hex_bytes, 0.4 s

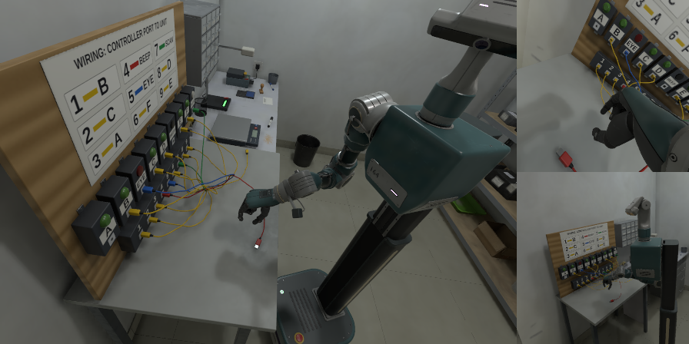R 65 656 515, -21 98 -4, -98 -21 1, 18, tips 15 24 124, 15 70 125, 6 44 74, -10 40 66, -22 40 59. Base. Camera 1562, 10 65 76, 99 -15 0

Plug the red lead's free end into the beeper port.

7E364A87C821B50939D01800800800800800800800800800800800800800800800800800800
